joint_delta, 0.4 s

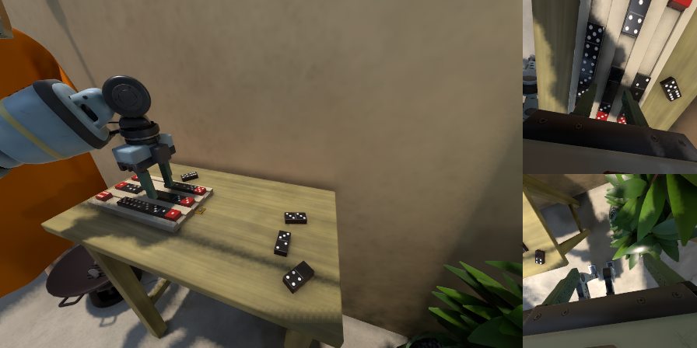R joints 161 43 -73 106 -61 115 -108, 484 -209 174, 0 0 -100, 0 -100 0, 110. L joints 149 67 -82 101 99 -108 -47, 549 402 52, 0 0 -100, 99 12 0, 44. Torso joints 75. Base. Camera 313 35 295, 80 33 -50, 38 -92 0

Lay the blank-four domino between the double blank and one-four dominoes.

R499500499501499499500500 L512433494581541522776500 T501
